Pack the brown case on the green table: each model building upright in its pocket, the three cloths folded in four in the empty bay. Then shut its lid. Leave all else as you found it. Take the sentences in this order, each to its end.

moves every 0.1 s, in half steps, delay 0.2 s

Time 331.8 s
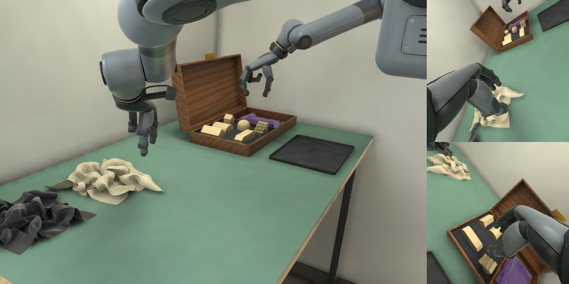C520 R532564544499600500401499514043t517517624i526577625m506577625r487540567e640482528 L459574446499600508500508400044t517483624i526423624m506423625r487460567e488491343

R453518421500484504500e472548502 L483512494504494502500
R452516420500484504500 L480510495504494502500
R453514421498484504500 L483512494503494499500
R456518420499484502500 L483512494503494499500
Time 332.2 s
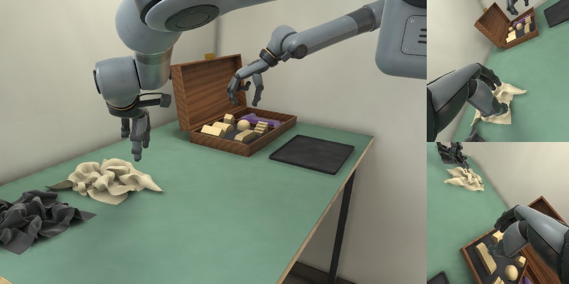C520 R522568527496600500400496502043t517517624i526577625m506577625r487540567e635491529 L455577445498599510505510401044t517483624i526423624m506423625r487460567e489493343

R454518419501484503500 L483512494504494500500
R453516421500486504500 L481512493504494502500
R453516421500484504500 L481512493504494502500
R453516421500484504500 L483512494504494500500
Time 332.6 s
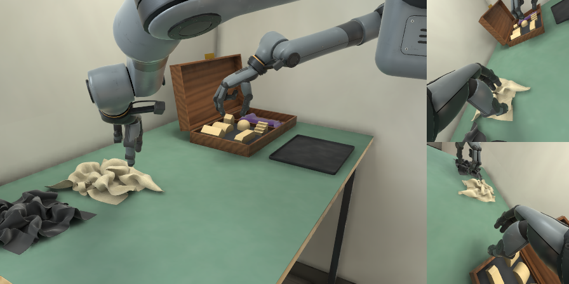C520 R512571509494600499401494490043t517517624i526577625m506577625r487540567e627502528 L452579444498599513509513401044t517483624i526423624m506423625r487460567e489495343

R453518421499484502500 L485512495503496499500
R450520423498486504500 L483512494502496501500
R447524429500488504500 L483512494504494502500
R446528432498488504500 L481512493504494500500
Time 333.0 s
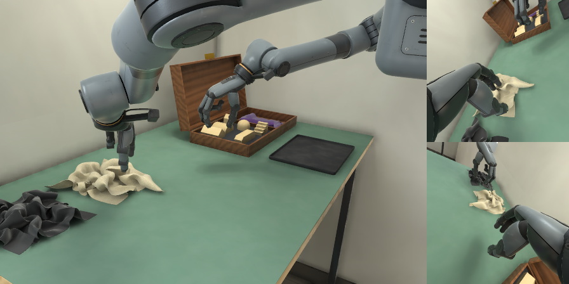C520 R502575492492600498403492479043t517517624i526577625m506577625r487540567e616512525 L448582442497599515513515402044t517483624i526423624m506423625r487460567e490497343

R443530433498488504500e437528470 L483512494504494500500
R445530439500488504500 L483512494502494501500
R449528443500490504500 L485510495502494501500
R457524451498492504500 L486508496
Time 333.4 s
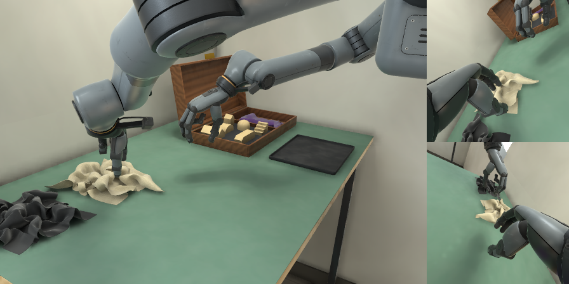C520 R489581477490599496405490470043t517517624i526577625m506577625r487540567e602520519 L444585441496598518517518403044t517483624i526423624m506423625r487460567e490499344

R462518458498492504500 L490508498503496499500
R469516463498494504500 L491506496
R474514470501496503500 L493504497502498501500
R480512477501496503500 L494504499502498501500
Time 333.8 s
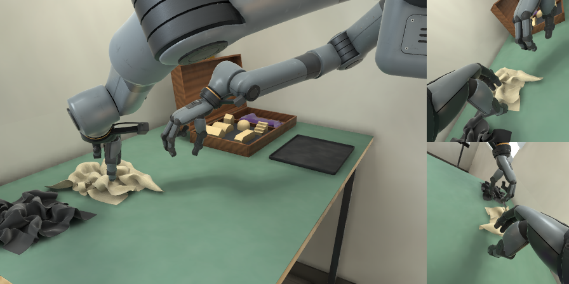C520 R480586466489599495408487464043t517517624i526577625m506577625r487540567e591525512 L441587440496598519521520404044t517483624i526423624m506423625r487460567e491501344

R484508482499496502500 L496504498
L498502499
hold
hold
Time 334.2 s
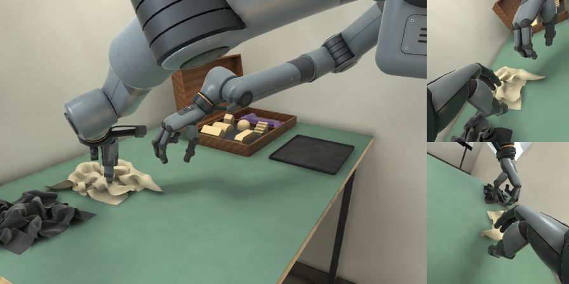C520 R476588461488599494409486461043t517517624i526577625m506577625r487540567e586526508 L440588440495598520522521405044t517483624i526423624m506423625r487460567e491502345

R500500500
Rt500504500i500497500m500496500 Lt500496500i500502500m500503500
R498502499499502502500t500506500i500495500m500494500 L500500500502498501500t500494500i500505500m500505500
R495502497 L499502502504496502500m500505500
R493504497500504504500t500502500i500499500m500499500 L499506502504494502500t500496500i500504500m500505500
